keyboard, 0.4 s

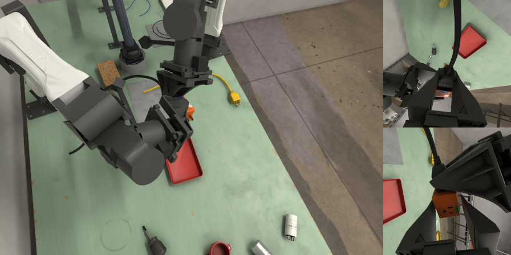R 10 447 259, 76 44 48, 32 -89 31, 54. L -14 457 300, -6 78 -62, 76 44 49, 29. Camera 696, 8 90 44, 100 -9 0

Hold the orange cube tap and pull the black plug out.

R> d4 f1 w2 L> x5
